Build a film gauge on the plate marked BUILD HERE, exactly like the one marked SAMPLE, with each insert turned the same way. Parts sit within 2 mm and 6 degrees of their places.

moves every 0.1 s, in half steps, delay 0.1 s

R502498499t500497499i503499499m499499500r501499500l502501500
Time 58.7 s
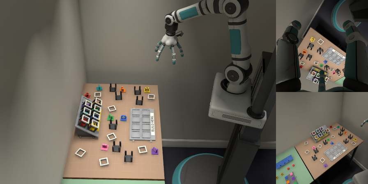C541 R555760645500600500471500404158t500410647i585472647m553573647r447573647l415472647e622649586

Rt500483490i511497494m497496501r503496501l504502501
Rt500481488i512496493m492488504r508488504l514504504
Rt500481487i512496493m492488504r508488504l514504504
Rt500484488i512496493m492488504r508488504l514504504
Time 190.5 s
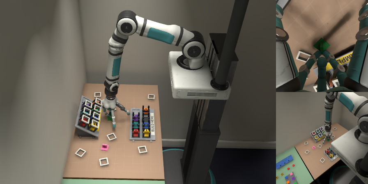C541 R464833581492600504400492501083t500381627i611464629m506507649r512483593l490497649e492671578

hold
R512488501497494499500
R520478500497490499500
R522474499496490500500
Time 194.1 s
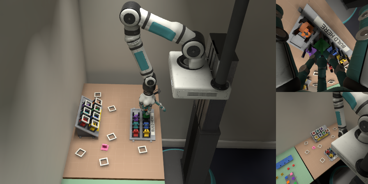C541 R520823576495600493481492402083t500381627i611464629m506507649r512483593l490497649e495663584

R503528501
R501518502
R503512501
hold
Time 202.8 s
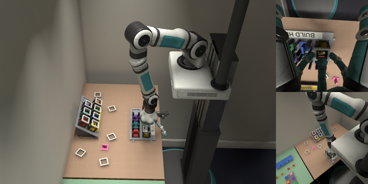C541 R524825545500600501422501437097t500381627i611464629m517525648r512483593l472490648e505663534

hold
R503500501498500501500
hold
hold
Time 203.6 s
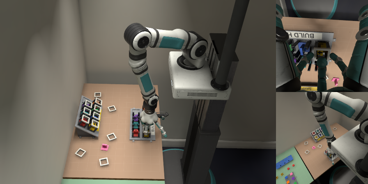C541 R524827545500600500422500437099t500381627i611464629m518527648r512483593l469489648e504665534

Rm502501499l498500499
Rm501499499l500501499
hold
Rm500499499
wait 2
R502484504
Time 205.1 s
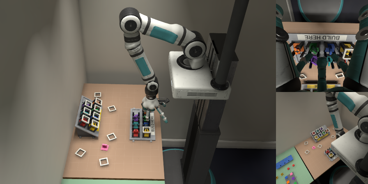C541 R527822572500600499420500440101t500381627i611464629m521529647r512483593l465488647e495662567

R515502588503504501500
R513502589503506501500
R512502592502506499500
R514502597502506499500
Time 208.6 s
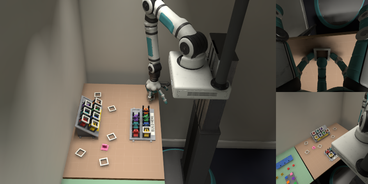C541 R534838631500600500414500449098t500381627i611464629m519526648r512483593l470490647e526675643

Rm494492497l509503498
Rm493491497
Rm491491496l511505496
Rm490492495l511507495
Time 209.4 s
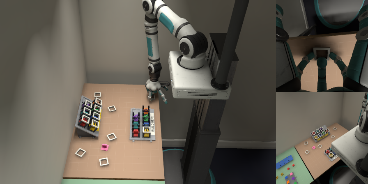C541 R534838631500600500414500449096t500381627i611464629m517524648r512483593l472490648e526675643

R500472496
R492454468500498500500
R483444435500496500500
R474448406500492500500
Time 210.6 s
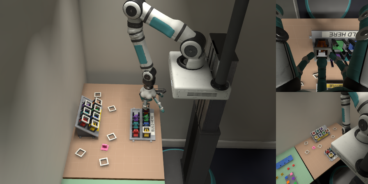C541 R523822592500600501419500441096t500381627i611464629m517524648r512483593l472490648e500661601

hold
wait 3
R501500502
hold
hold
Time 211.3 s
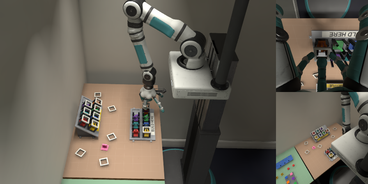C541 R523822593500600500419500441096t500381627i611464629m517524648r512483593l472490648e500661601

R503506501
R504512500500498500500
R503514501
R503512501
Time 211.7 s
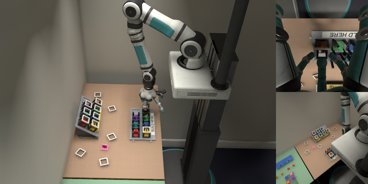C541 R523824593500600500419500441096t500381627i611464629m517524648r512483593l472490648e500663602

R503510501
R502508499
R502504499
hold
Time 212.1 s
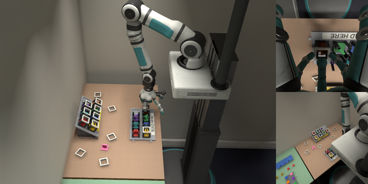C541 R523827593500600500420500441096t500381627i611464629m517524648r512483593l472490648e498666602

hold
Rm504506499l493498500
Rm503505499
R503500501m503505499
Rm504505500l496498500
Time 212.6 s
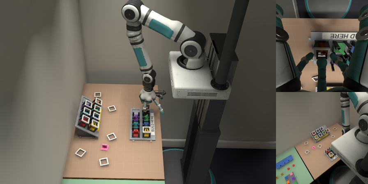C541 R523827593500600500420500441099t500381627i611464629m519528647r512483593l467488648e498666602

Rm502502500l499500499
hold
Rm500499500
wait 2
R501486502
R495474503500498500500
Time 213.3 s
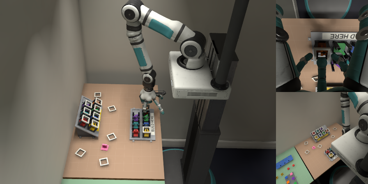C541 R523827593500600500419500441101t500381627i611464629m521530647r512483593l465488647e498666602

R459478506500492500500
R416490513500484500500
R387502518500478500500
R379510519500474500500
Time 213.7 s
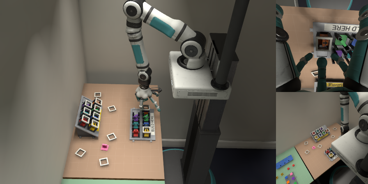C541 R517823594500600500422500437101t500381627i611464629m521530647r512483593l465488647e500660599

R375514521500470500500
R378514522500470500500
R388512519500474500500
R398512517501478502500
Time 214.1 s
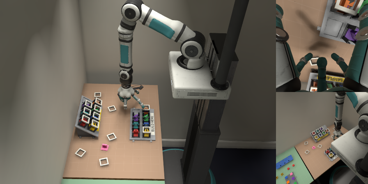C541 R486826598501600500439500421101t500381627i611464629m521530647r512483593l465488647e498662595

R424516511499486503500
R453518509499492503500
R480512505
R496502502
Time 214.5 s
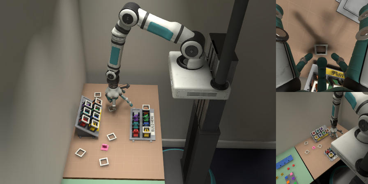C541 R468830601500600500449500414101t500381627i611464629m521530647r512483593l465488647e495669595

R502498499500500500500
R503498501
hold
hold
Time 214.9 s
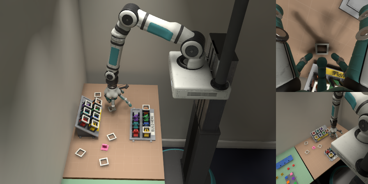C541 R467830601500600500450500414101t500381627i611464629m521530647r512483593l465488647e495670595

hold
R502518499
R502536499
R502538499
R503526501
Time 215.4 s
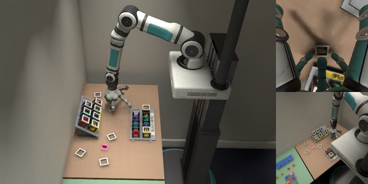C541 R467834601500600500449500414101t500381627i611464629m521530647r512483593l465488647e494673595

R503512501
R503504501
hold
hold
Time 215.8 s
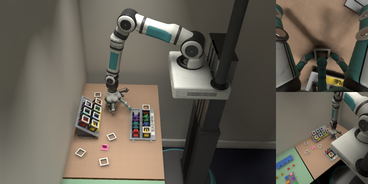C541 R467838601500600500449500414101t500381627i611464629m521530647r512483593l465488647e493677595

Rm496494500l507503500
hold
Rm496494500l507503500
Rm496495499l506502499
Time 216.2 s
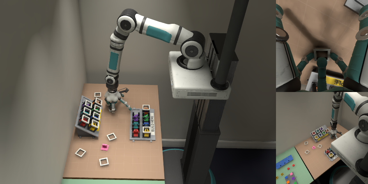C541 R467838601500600500449500414098t500381627i611464629m519525647r512483593l470490647e493677595

Rm494493499l508503499
Rl509504498
Rm493493497l509505497
Rm491491495l511507495
Rm489492495
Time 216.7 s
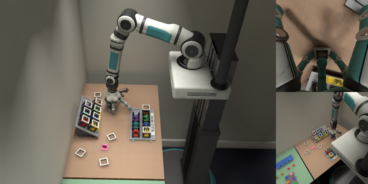C541 R467838601500600500449500414097t500381627i611464629m518523648r512483593l472490648e493677595

Rm489492495l511508495
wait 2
R502486499
R503474496
R515460480500504500500
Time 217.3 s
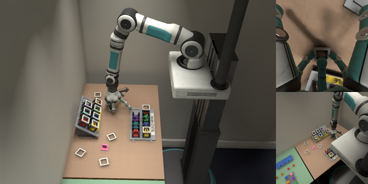C541 R467836601500600500449500414097t500381627i611464629m518524648r512483593l472490648e493676595

R532450459500508500500
R549456435500512500500
R560470417500516500500
R563480409500518500500
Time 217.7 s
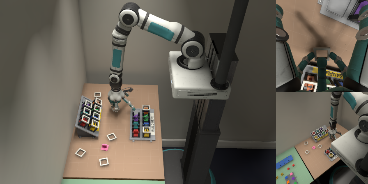C541 R474828592500600500444500417097t500381627i611464629m518524648r512483593l472490648e495666589

R564482410500520500500
R564482410500522500500
R564482410500524500500
R564482410500522500500
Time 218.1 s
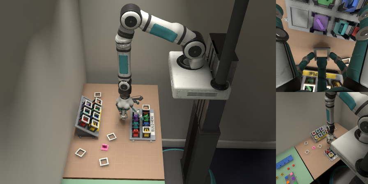C541 R490824570500600501431500428097t500381627i611464629m518524648r512483593l472490648e496660572

R561484412497520499500
R558486420497516499500
R550492432500512500500
R537502452498508501500
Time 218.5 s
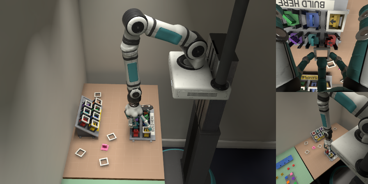C541 R503821551500600501421500439097t500381627i611464629m518524648r512483593l472490648e501657552

R524510471497504499500
R512508488
hold
hold
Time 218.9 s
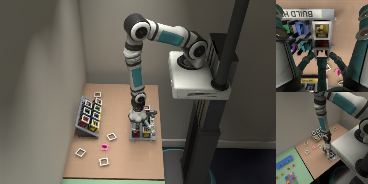C541 R507822545500600500419500441097t500381627i611464629m518524648r512483593l472490648e503658543

hold
R504506503500502500500
R504512503
R501514502
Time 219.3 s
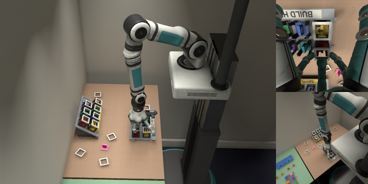C541 R508824545500600500419500442097t500381627i611464629m518524648r512483593l472490648e503659543

R500512500
R503510501
R504508503
hold
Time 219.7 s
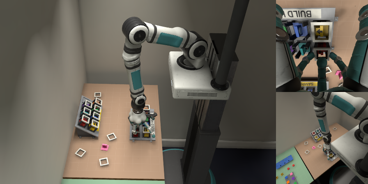C541 R507826545500600500419500442097t500381627i611464629m518524648r512483593l472490648e502662542

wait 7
Rm504506500l493498500
hold
hold
Rm503504500l495498500
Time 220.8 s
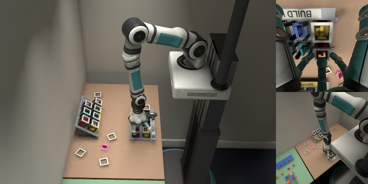C541 R507827545500600500419500442099t500381627i611464629m520527648r512483593l468490648e501662542

Rm501501499l499500499
Rm500500499
hold
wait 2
R504486503
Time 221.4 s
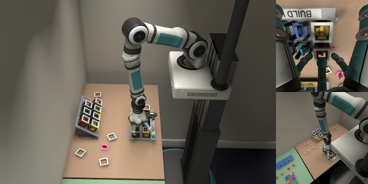C541 R507827545500600500419500442101t500381627i611464629m522529647r512483593l465489647e501663542

R498474496
R473474471500496500500
R448484440500492500500
R431498422500488500500
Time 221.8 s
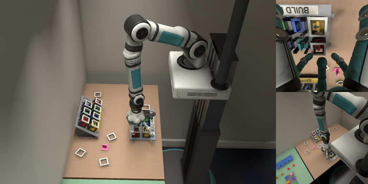C541 R505823542500600500419500441101t500381627i611464629m522529647r512483593l465489647e504658541

R424508414500486500500
R421512411500484500500
R421510411498484501500
R421510411498484501500
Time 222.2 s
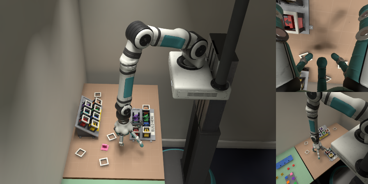C541 R486825520501600501427501432101t500381627i611464629m522529647r512483593l465489647e506662533

R424512412498484501500
R429512418498488501500
R438510429499490503500
R454512449499492503500
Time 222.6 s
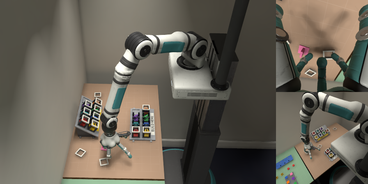C541 R469827501500600500435501424101t500381627i611464629m522529647r512483593l465489647e506671527

R472516469
R487510486
hold
hold
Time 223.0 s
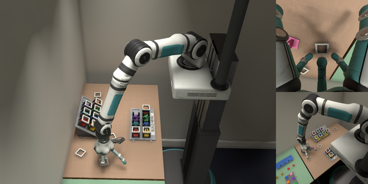C541 R464830495500600500437500423101t500381627i611464629m522529647r512483593l465489647e505679524

hold
R504518503
R504536503
R502536504
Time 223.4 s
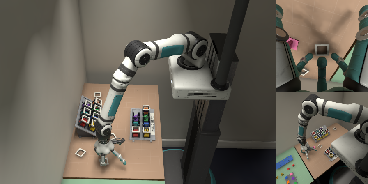C541 R464832495500600500437500423101t500381627i611464629m522529647r512483593l465489647e505680524

R501526502
R501512502
R503502501
hold
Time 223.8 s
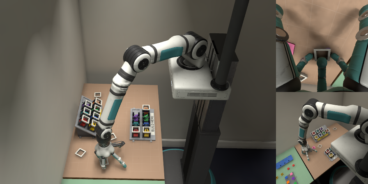C541 R464838495500600500437500423101t500381627i611464629m522529647r512483593l465489647e504686523

hold
Rm495494500l507502500
hold
Rm495494500l507502500
Rm497495499l506502499
Rm495492498l509503498
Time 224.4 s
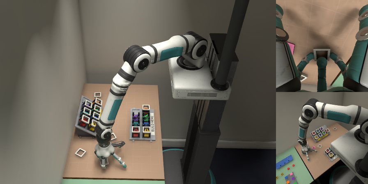C541 R464838495500600500437500423097t500381627i611464629m518525648r512483593l470490648e504686523

Rm494492497l509504497
Rm492492496l509505497
Rm490492495l510507496
Rm488493495l510508496
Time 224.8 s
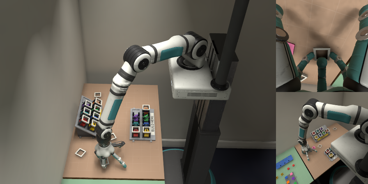C541 R464838495500600500437500423096t500381627i611464629m519523648r512483593l472489648e504686523

Rm487493495l510510495
hold
hold
R502486504
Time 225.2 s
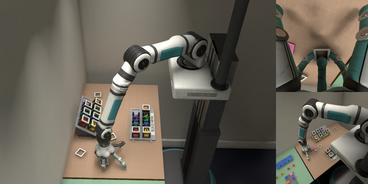C541 R464838495500600500437500423097t500381627i611464629m517524648r512483593l471491648e504686523

R505472506500498500500
R523458525500490500500
R543452550500480500500
R561458573500468500500
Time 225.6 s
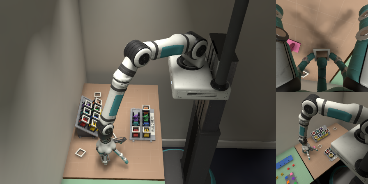C541 R467832498500600500441500419097t500381627i611464629m517525648r512483593l470492648e505680524

R574470587500456500500
R580476591500450500500
R578476592502446499500
R577478590502444499500
